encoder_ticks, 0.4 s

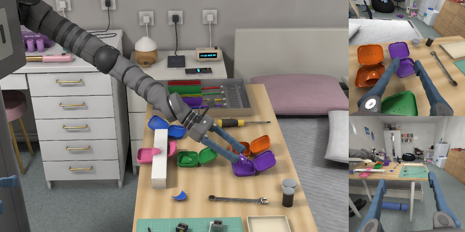R joints -31 25 34 120 120 -49 116, 439 -402 947, 90 42 -7, 43 -89 17, 124. L joints 59 10 -62 41 15 -35 -115, 877 140 839, 87 -4 -49, -4 -100 0, 43. Camera 1228 -1167 1695, -35 81 -47, 92 38 -3
1701,2330,2438,3412,3409,1494,3362,124,2714,2157,1338,2516,2223,1655,741,43

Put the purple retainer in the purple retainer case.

1701,2330,2438,3412,3409,1494,3362,124,2725,2118,1321,2411,2199,1738,728,40
